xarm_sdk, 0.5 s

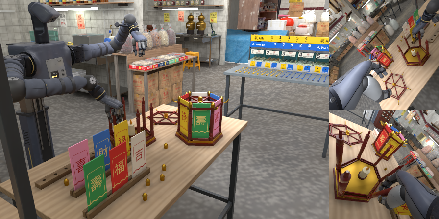R 536 -94 156, 0 0 -100, 87 50 0, 11, tips 15 28 125, 24 54 125, 7 55 126, -10 42 59, -22 40 54. L 448 338 412, 0 0 -100, -87 50 0, 40, tips 15 -19 125, 24 -75 126, 6 -74 125, -10 -40 66, -22 -39 59. Base. Camera 1222 -1136 652, -36 87 -34, 93 38 -1
right.set_servo_cartesian([535.8, -93.8, 156.5, 179.9, 0.1, 120.0])
right.set_gripper_position(101)
right.move_thumb(14.6, 27.8, 124.6)
right.move_index(23.7, 53.8, 124.9)
right.move_middle(6.5, 54.7, 125.9)
right.move_ring(-9.7, 41.9, 58.9)
right.move_little(-21.6, 40.1, 53.5)
left.set_servo_cartesian([448.1, 337.8, 412.5, 179.9, -0.2, -119.8])
left.set_gripper_position(353)
left.move_thumb(14.6, -19.4, 124.7)
left.move_index(23.9, -74.5, 125.6)
left.move_middle(6.1, -74.1, 125.3)
left.move_ring(-9.9, -40.0, 66.3)
left.move_little(-21.5, -39.0, 59.4)
base.move(0.0, 0.0, 0.0)

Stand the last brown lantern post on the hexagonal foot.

right.set_servo_cartesian([539.2, -91.8, 152.6, 181.6, 1.9, 120.0])
right.set_gripper_position(0)
right.move_thumb(14.2, 33.9, 123.4)
right.move_index(22.6, 51.5, 124.4)
right.move_middle(5.7, 50.5, 123.6)
right.move_ring(-9.7, 41.9, 59.9)
right.move_little(-21.3, 40.2, 53.5)
left.set_servo_cartesian([447.9, 337.6, 412.5, 179.8, -0.2, -119.8])
left.move_thumb(14.7, -19.3, 124.7)
left.move_index(24.1, -74.3, 125.9)
left.move_middle(6.1, -74.3, 125.3)
left.move_ring(-10.3, -40.2, 65.8)
left.move_little(-21.3, -39.0, 59.3)
base.move(-0.1, 0.0, 0.0)
